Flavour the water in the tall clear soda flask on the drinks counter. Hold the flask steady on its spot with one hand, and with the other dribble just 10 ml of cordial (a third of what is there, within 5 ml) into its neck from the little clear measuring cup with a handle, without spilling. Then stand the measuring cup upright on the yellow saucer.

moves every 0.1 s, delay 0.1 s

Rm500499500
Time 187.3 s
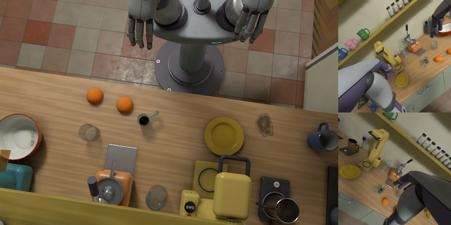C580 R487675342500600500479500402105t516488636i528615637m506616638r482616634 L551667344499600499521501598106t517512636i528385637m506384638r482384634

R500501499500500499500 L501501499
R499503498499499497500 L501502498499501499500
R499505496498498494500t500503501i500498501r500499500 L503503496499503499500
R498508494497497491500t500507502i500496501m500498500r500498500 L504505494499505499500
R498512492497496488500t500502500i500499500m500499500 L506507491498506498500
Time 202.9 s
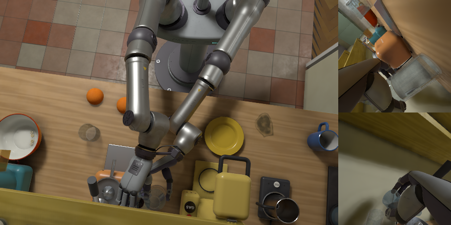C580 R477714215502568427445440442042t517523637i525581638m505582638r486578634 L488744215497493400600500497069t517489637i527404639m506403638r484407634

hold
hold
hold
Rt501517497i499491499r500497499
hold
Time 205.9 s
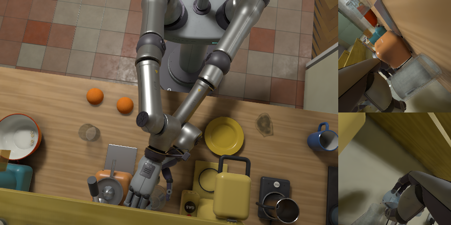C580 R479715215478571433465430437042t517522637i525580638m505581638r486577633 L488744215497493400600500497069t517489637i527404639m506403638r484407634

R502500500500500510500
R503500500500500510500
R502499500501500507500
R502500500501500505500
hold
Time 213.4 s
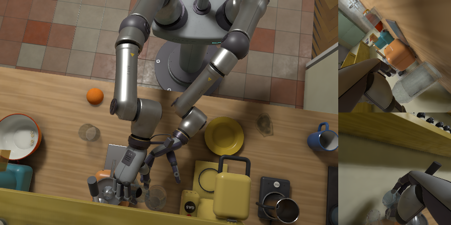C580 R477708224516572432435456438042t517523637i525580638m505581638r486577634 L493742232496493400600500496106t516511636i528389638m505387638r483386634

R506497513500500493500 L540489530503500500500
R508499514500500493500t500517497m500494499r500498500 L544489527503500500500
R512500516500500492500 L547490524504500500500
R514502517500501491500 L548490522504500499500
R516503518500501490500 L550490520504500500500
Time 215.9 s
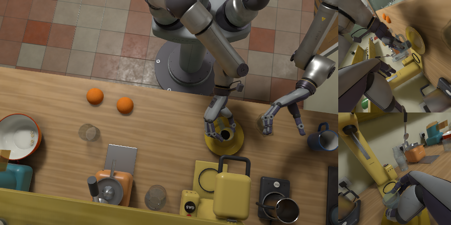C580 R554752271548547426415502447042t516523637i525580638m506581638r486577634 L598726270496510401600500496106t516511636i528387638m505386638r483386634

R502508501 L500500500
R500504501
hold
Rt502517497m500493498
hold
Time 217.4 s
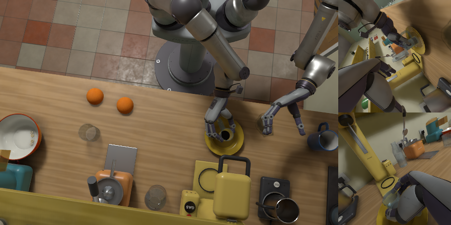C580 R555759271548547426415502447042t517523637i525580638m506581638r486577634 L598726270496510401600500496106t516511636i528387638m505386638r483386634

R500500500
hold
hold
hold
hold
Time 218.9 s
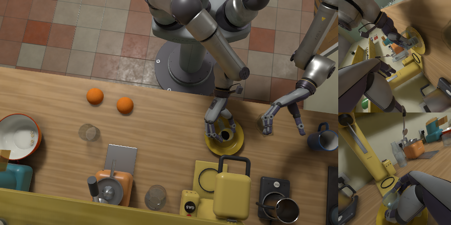C580 R555760271548547426415502447047t517520637i525583638m506584638r486579634 L598726270496510401600500496106t516511636i528387638m506386638r483386634

Rt500497500r499507500
hold
Rt499500500
R499499502t500497500i500503500m500503500r500504500
R497497505t500500499i500501500m500500499r500501500
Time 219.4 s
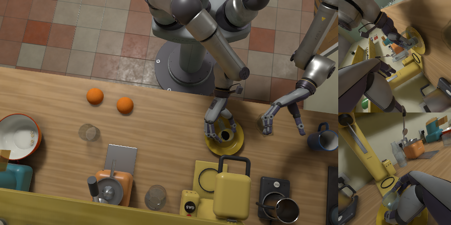C580 R555760271548547426415502447053t517517637i526586638m505587638r485587634 L598726270496510401600500496106t516511636i528387638m506386638r483386634

R494493510t500496500i500504500m500504500r500504500
R491490515m500503500
R488487519t500497500
R487485522
R486482525
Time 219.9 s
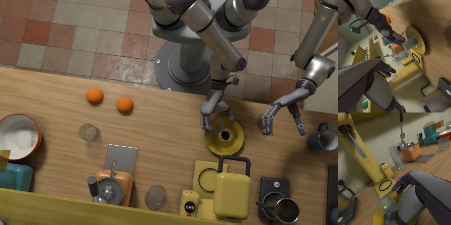C580 R550754279548547426415502447061t516513637i526590638m505591638r485591634 L598726270496510401600500496106t516511636i528387638m505386638r483386634

R485480528
R486479529
R488479528
R491483522
R494489514
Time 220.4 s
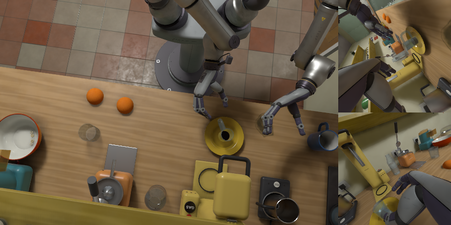C580 R543743294548547426415502447061t516512637i526590638m506591638r485591634 L598726270496510401600500496106t516511636i528387638m506386638r483386634

R497494507
hold
hold
R500500500
hold
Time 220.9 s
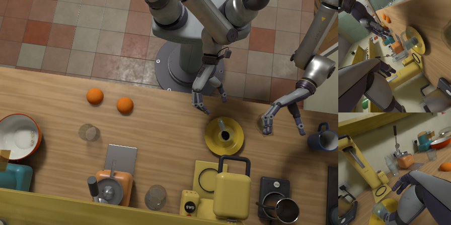C580 R542741297548547426415502447061t516512637i526590638m506591638r485591634 L598726270496510401600500496106t516511636i528387638m506386638r483386634

hold
hold
hold
hold
hold
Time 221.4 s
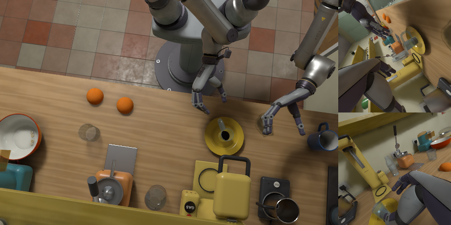C580 R542741297548547426415502447061t516512637i526590638m506591638r485591634 L598726270496510401600500496106t516511636i528387638m506386638r483386634

hold
hold
hold
hold
hold
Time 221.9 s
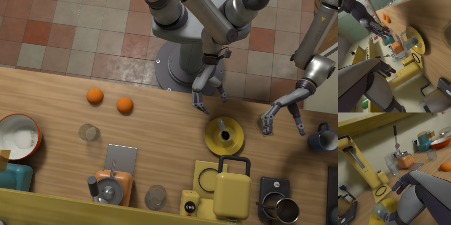C580 R542741297548547426415502447061t516512637i526590638m506591638r485591634 L598726270496510401600500496106t516511636i528387638m505386638r483386634

hold
hold
hold
hold
hold
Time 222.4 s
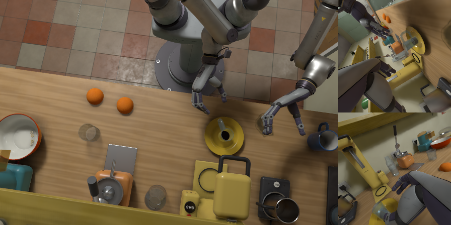C580 R542741297548547426415502447061t516512637i526590638m505591638r485591634 L598726270496510401600500496106t516511636i528387638m505386638r483386634

done
